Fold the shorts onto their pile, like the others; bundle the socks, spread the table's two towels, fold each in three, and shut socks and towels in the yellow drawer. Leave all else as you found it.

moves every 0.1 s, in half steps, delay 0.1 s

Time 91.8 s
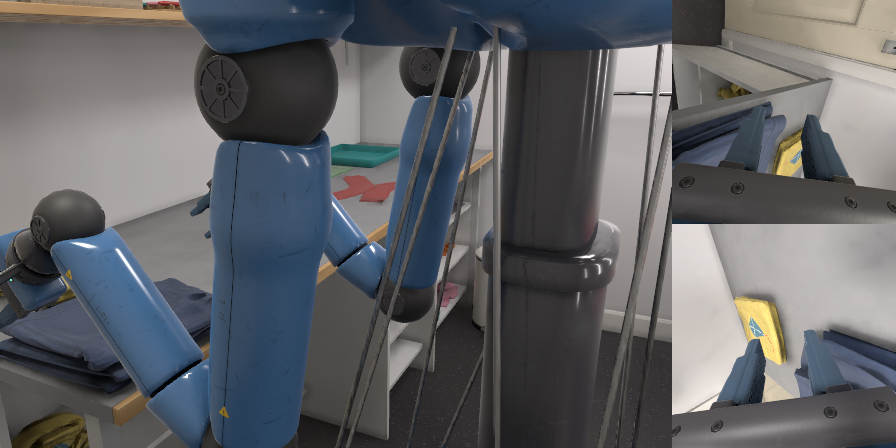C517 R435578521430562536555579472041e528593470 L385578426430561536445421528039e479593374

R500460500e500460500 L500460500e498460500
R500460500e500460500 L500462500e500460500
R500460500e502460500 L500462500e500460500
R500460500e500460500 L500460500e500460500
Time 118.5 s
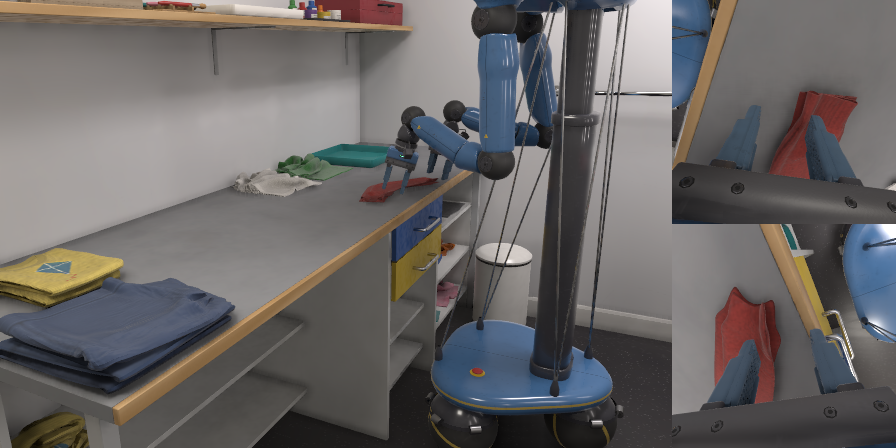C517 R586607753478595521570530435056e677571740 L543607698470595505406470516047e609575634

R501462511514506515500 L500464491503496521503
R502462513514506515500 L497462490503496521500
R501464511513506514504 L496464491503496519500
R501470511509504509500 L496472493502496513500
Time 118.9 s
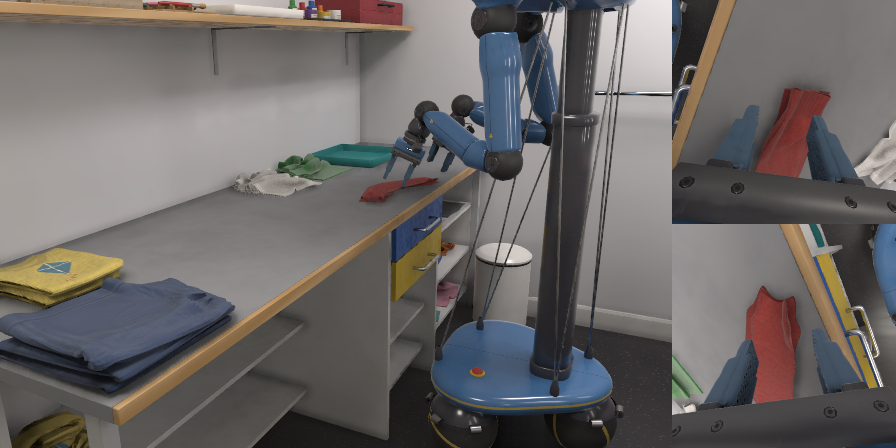C517 R586599755469589532562545436060e681570743 L543599696455589506412455512050e611574629

R500478509507504505500 L496480495502498508500
L496490497
R500498500501500502500
hold
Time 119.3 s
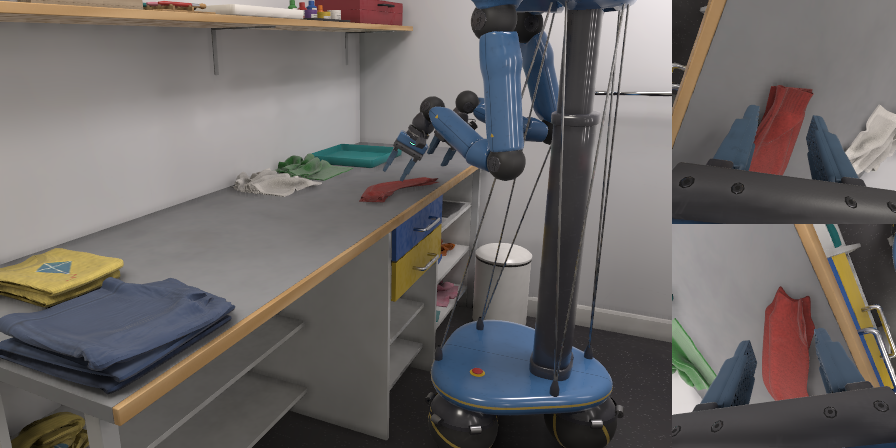C517 R586595756466587537559550436060e681570744 L542596695451587506414450511050e611574628

hold
R503500501496506502500 L496498497500498500500
R504502503493514504500 L492498493500494500500
R504504505489522505500 L488500488503492501500
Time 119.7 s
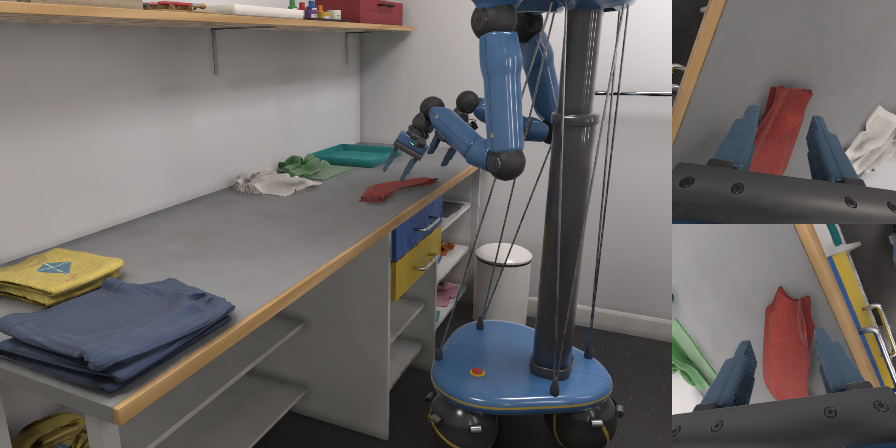C517 R586595757466587536556550434060e682569743 L542596694451587506414450510050e611574629

R504506505486528507500 L484500486503490501500
R504506505484530508500 L483500484502490499500
R502506504484530508497 L485500483504490498500
R502506504485530505497 L485500483504488498500
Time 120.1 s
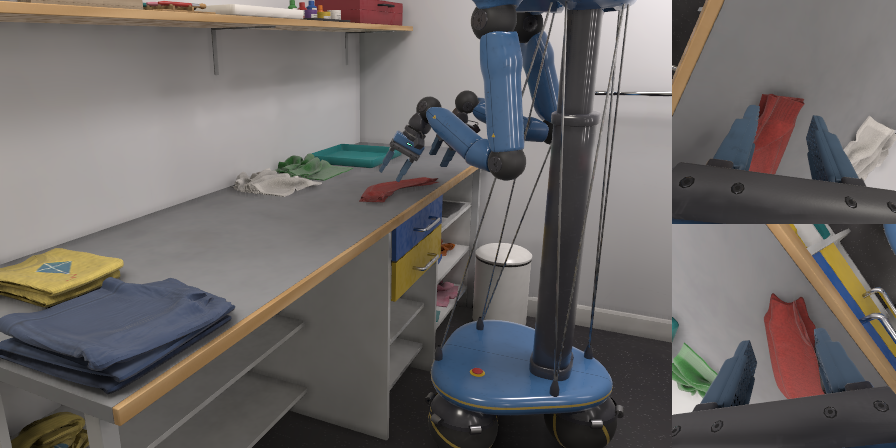C517 R587597758468589533538544419060e681570741 L538596691451587504413450502050e612574629

R502506504485530505500 L485500483504488498500
R502504504486530507500 L485500483504490498500
R502504504486530507500 L484500481503490501500
R500506504486530507500 L485498483503490501500
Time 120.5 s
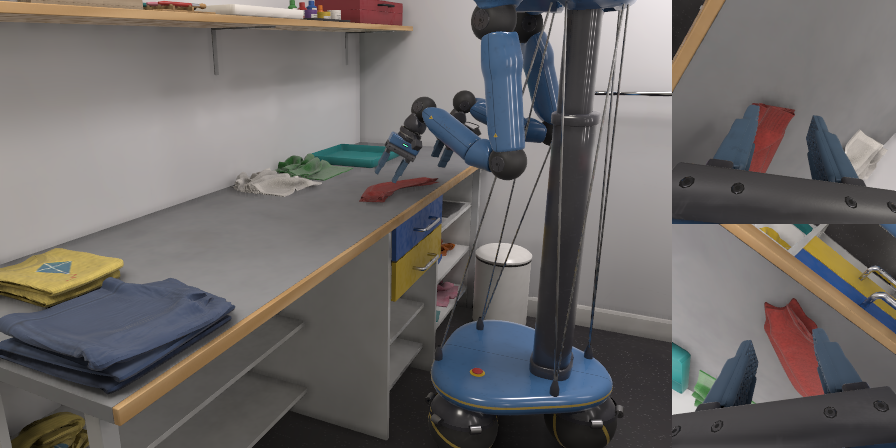C517 R588598758471591530516535408057e680570739 L535596687451587502413452494050e613574631

R500506504485530505500 L487500482504490498500
R500504504483530506500 L485500483504490498500
R497504504485532505500 L485500483504490498500
R497506504485532505500 L488500484504490498500
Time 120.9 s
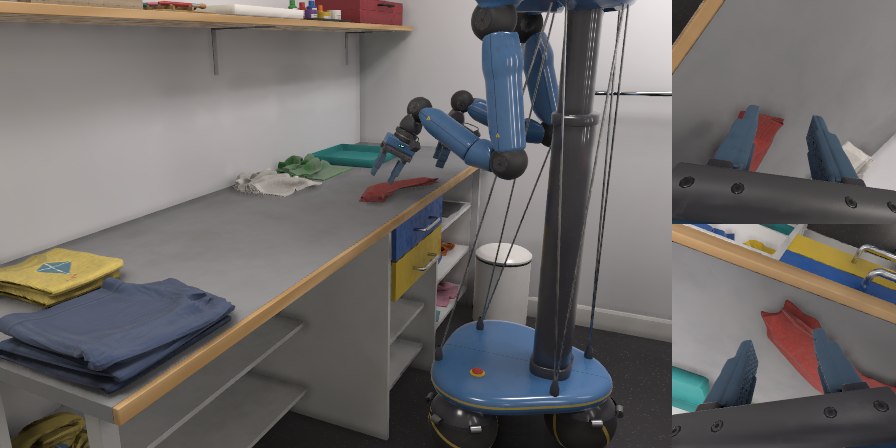C517 R588599759473593525492524403057e678571737 L531596683452588501413453486050e614574632

R497506504485530505500 L487500482504490498500
R498506505485530505500 L487500482504490500500
R496506506485530505497 L489500483504490500500
R495506504487530504500 L489500483504490498500
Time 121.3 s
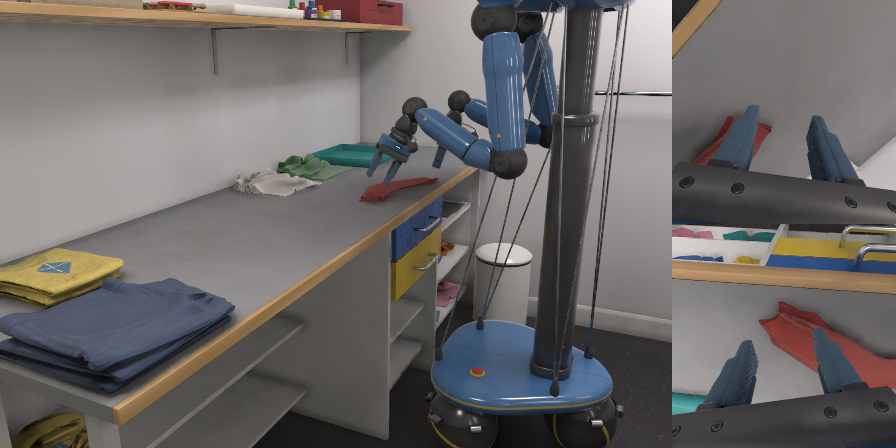C517 R587601760475595520468512406057e675572735 L528596679453588500414454477050e614574633

R495504504486530503500 L488500484504490498500
R495506507484532503500 L488500484504490498500
R495506507484532503500 L489500483504490498500
R496506506486530503500 L489500483505492497500
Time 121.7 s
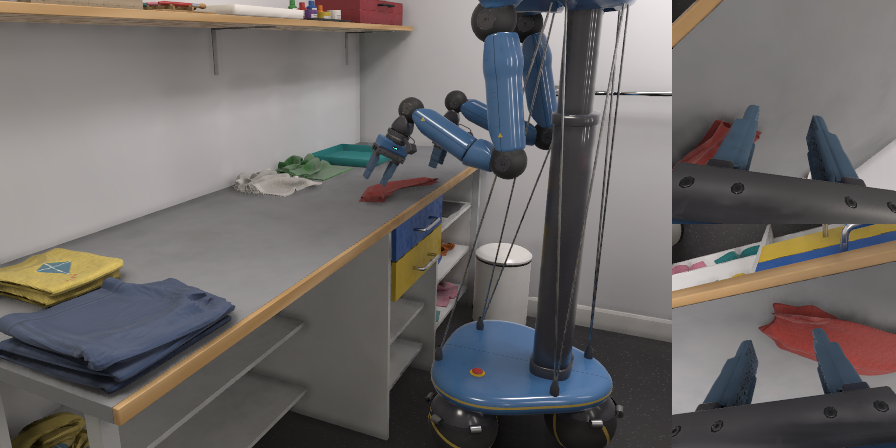C517 R586602762477596515446500416057e672572734 L526596676454589499415456469050e614574635

R496506506486530503500 L486498480506490499500
R495510504485530501500 L477498467512484497500
R495516507484530499500 L467498451517476494500
R495524507484528494500 L464498449522474494500
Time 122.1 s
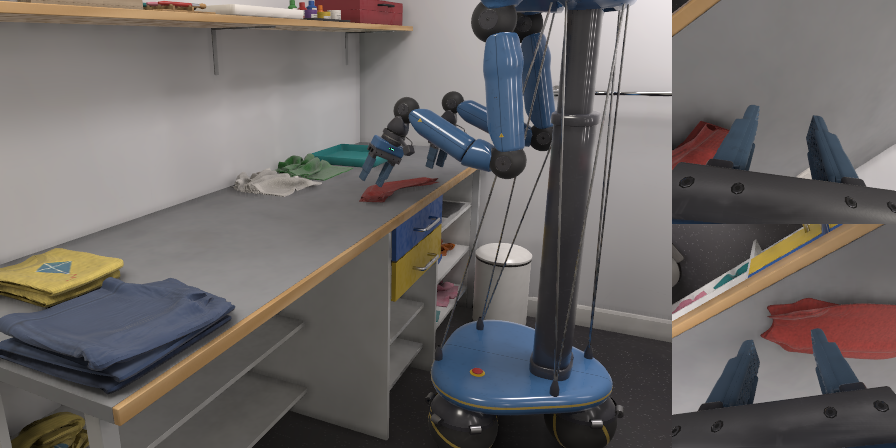C517 R585604763478597509428490431054e668573733 L522596670457590501418461458050e613574638

R496532506483528493500 L466494454524478495500
R496534506482528491500 L466490463527480496500
R498534505482526491500 L469486468527484496500
R500528504487522491500 L473486477523490498500
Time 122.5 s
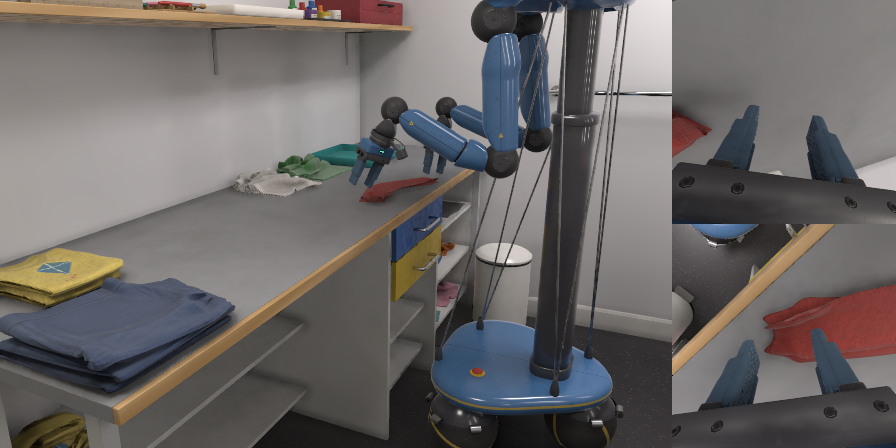C517 R584611765485599500415487450054e663574734 L514594660459591512426475438050e608575643

R500520504490516494500 L482488486517494498500
R499510503 L490492494509496500500
hold
R500498500500500500500
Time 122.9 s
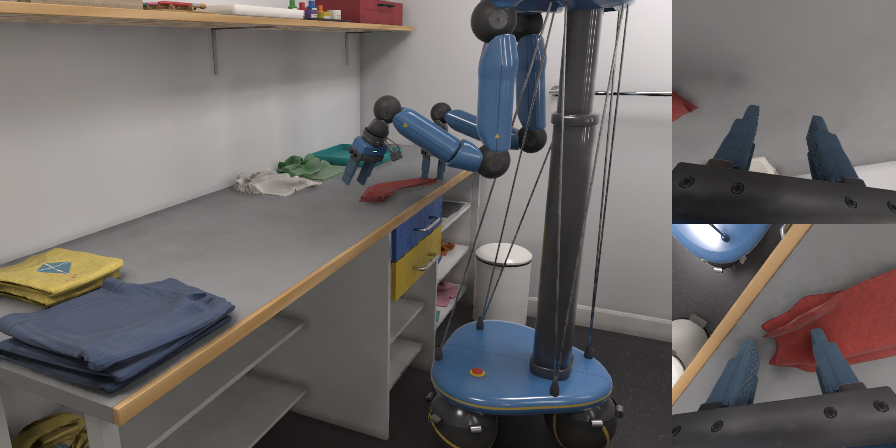C517 R584615765488599495410487459054e661575735 L510592657460589520428483433050e606575643

hold
R500500500500500500503
R499502498
R497504499501500497510
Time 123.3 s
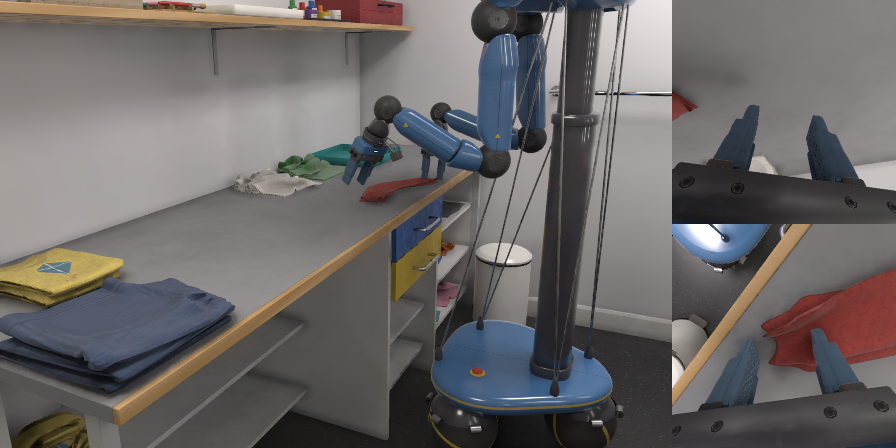C517 R584615765489599495410487459055e661575735 L510592658460589520428483433050e606575643

R496504497
R494504496
R496506497
R499508498
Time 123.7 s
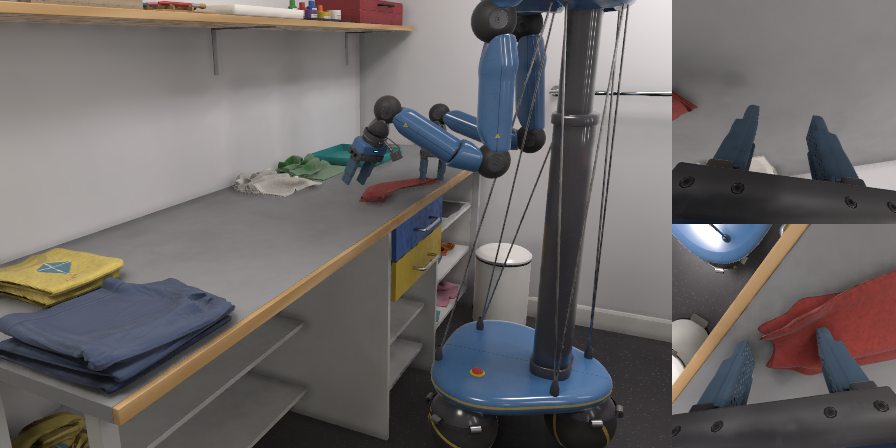C517 R583616765490599495410489459064e660575735 L510592658460589520428482433050e606575643

R500508500
R500510500
R500510500500500500500
hold
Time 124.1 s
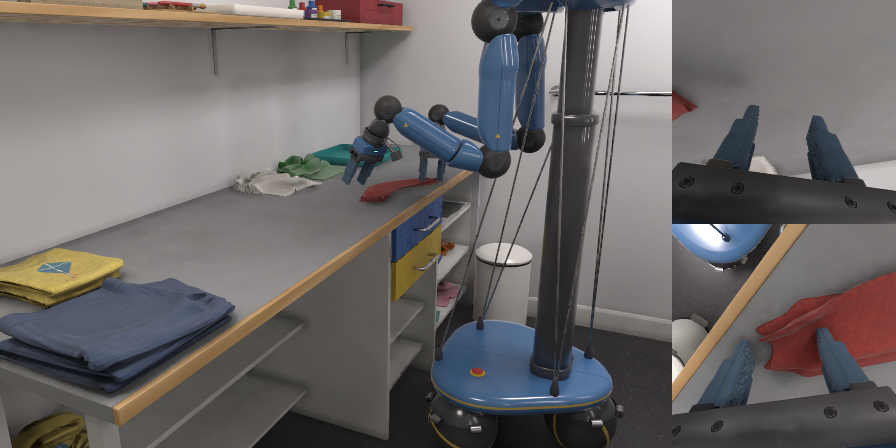C517 R583616765490599496410489459064e660575735 L511592657459589520428482433050e606575643

hold
R497506499498500501493
R494504496498500501486
R491504495499500503500
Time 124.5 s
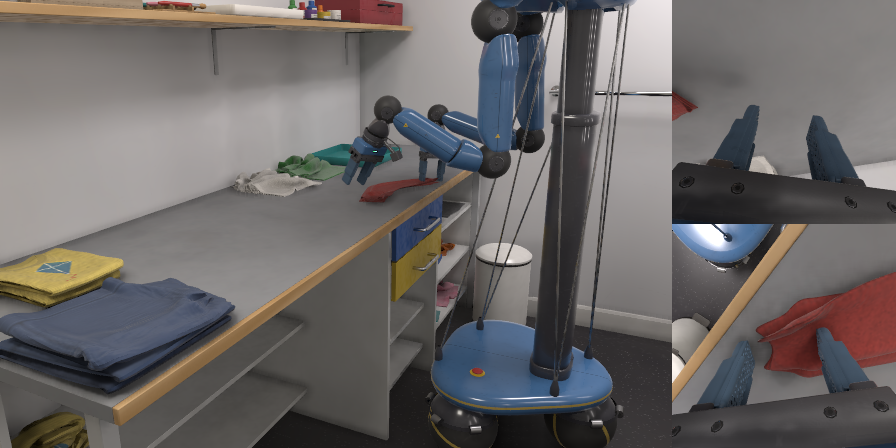C517 R582616765492600496409491459065e659575736 L511592657460589520428482433050e606575643

R490504494498500505478
R488504495496500506500
R488502495496500506488
R488502495497498508500
